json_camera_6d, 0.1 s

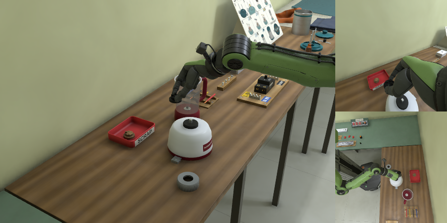R 26 -48 1063, -55 78 31, -20 -48 85, 11, tips 15 28 124, 16 63 125, 7 45 64, -10 43 57. Base. Camera 656, 0 -88 -48
{"arm": {"position": [0.026, -0.048, 1.063], "rotation": [-0.811, -0.409, -0.418, -0.199, -0.479, 0.855], "gripper": 0.011, "thumb": [0.015, 0.028, 0.124], "index": [0.016, 0.063, 0.125], "middle": [0.007, 0.045, 0.064], "ring": [-0.010, 0.043, 0.057]}, "base": [0.000, 0.000, 0.000]}

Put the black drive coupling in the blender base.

{"arm": {"position": [0.057, -0.024, 1.083], "rotation": [-0.808, -0.394, -0.438, -0.227, -0.478, 0.849], "gripper": 0.000, "thumb": [0.015, 0.033, 0.123], "index": [0.016, 0.057, 0.124], "middle": [0.007, 0.045, 0.064], "ring": [-0.010, 0.043, 0.056]}, "base": [0.000, 0.000, 0.000]}
